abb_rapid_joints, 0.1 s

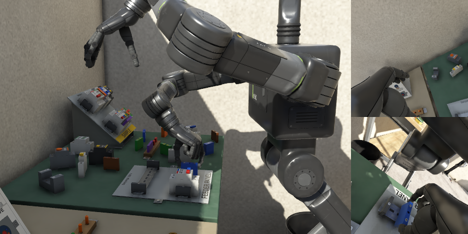R joints 76 26 -90 105 112 -86 -91, 281 -48 53, -1 1 -100, -98 21 1, 32, tips 15 15 124, 16 79 126, 6 45 63, -10 43 56, -22 42 51. L joints 109 29 -70 97 73 -102 63, 496 92 388, 0 0 -100, -100 0 0, 96, tips 15 12 123, 21 -106 124, 4 -106 125, -13 -107 122, -28 -104 102. Torso joints 296. Base. Camera 376 996 458, -5 -97 -23, -100 4 1
T_ROB_R: MoveAbsJ [75.8,26.3,-90.0,105.2,111.5,-86.1,-91.2], vmax, fine, tool0;
T_ROB_R: g_MoveTo 32.0;
T_ROB_R: Set_thumb [15.3,14.8,124.3];
T_ROB_R: Set_index [15.8,78.5,125.6];
T_ROB_R: Set_middle [6.2,45.2,62.6];
T_ROB_R: Set_ring [-10.1,42.6,56.1];
T_ROB_R: Set_little [-21.9,41.5,51.4];
T_ROB_L: MoveAbsJ [109.0,28.5,-69.7,96.7,73.3,-101.9,63.3], vmax, fine, tool0;
T_ROB_L: g_MoveTo 96.0;
T_ROB_L: Set_thumb [15.1,12.0,123.1];
T_ROB_L: Set_index [21.1,-105.7,124.2];
T_ROB_L: Set_middle [4.0,-106.2,125.3];
T_ROB_L: Set_ring [-12.5,-106.9,121.5];
T_ROB_L: Set_little [-28.1,-104.4,102.2];
Set_torso [296.0];
Set_base [0.0,0.0,0.0];

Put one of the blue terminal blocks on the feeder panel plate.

T_ROB_R: MoveAbsJ [75.2,26.3,-90.3,104.9,111.0,-85.9,-91.6], vmax, fine, tool0;
T_ROB_R: g_MoveTo 16.7;
T_ROB_R: Set_thumb [16.2,30.3,122.3];
T_ROB_R: Set_index [17.0,63.6,123.5];
T_ROB_R: Set_middle [6.3,44.4,63.1];
T_ROB_R: Set_ring [-10.6,42.1,56.5];
T_ROB_R: Set_little [-21.2,40.7,52.2];
Set_base [0.1,0.0,0.0];
